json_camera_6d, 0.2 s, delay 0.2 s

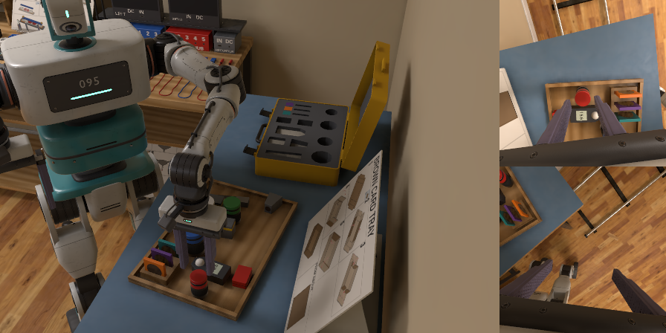R -489 96 1061, 0 80 60, -88 29 -38, 128. L -114 214 1097, 0 80 60, -95 -19 25, 50. Base. Camera 934, 0 -80 -60
{"right": {"position": [-0.489, 0.096, 1.061], "rotation": [0.479, 0.528, -0.701, -0.878, 0.288, -0.383], "gripper": 0.128}, "left": {"position": [-0.114, 0.214, 1.097], "rotation": [-0.313, 0.571, -0.759, -0.950, -0.188, 0.250], "gripper": 0.050}, "base": [0.000, 0.000, 0.000]}

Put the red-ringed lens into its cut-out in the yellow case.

{"right": {"position": [-0.489, 0.096, 1.061], "rotation": [0.479, 0.528, -0.701, -0.878, 0.288, -0.383], "gripper": 0.128}, "left": {"position": [-0.114, 0.215, 1.098], "rotation": [-0.310, 0.574, -0.758, -0.951, -0.187, 0.247], "gripper": 0.050}, "base": [0.000, 0.000, 0.000]}
